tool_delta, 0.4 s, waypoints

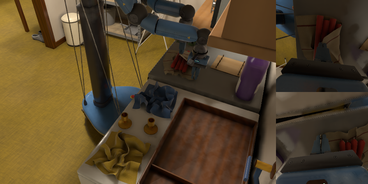R 294 730 934, 0 100 0, -89 0 46, 7. L 250 700 1126, 0 100 0, 90 0 -44, 2. Base. Camera 1610, 0 67 74, 100 0 0

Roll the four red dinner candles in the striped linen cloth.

R500500500500500500497 L512521469500500486501 B500500500
